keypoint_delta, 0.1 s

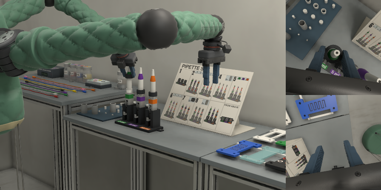R 260 318 1777, 0 100 0, -71 0 -70, 46. L -64 357 2185, 22 82 53, 92 0 -39, 36. Camera 591, 0 20 98, 100 0 0

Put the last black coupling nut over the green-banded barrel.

R500500500 L499532500468500514534500486
